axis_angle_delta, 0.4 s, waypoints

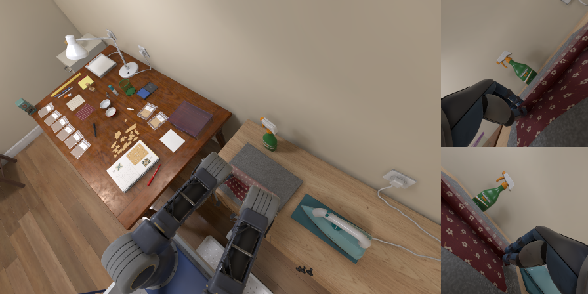R 637 -2 41, 62 -4 -79, 79 -4 62, 0, tips 12 31 106, 18 42 105, 3 40 105, -11 38 102. L 648 226 39, 62 -4 -78, -78 5 -62, 0, tips 14 -29 104, 19 -40 105, 3 -37 104, -10 -38 102. Camera 447 -153 1091, 24 44 -87, 63 -75 -20

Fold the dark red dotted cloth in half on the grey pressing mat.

right position: 0.1 -0.1 -0.1; thumb: 0.1 1.6 -0.5; index: -0.2 -0.9 -0.4; middle: 0.0 -0.3 -0.2; ring: 0.0 0.0 0.0
left position: 0.0 0.0 0.0; thumb: 0.0 -0.9 -0.3; index: -0.2 0.7 -0.3; middle: 0.0 0.2 -0.1; ring: 0.0 0.0 0.0
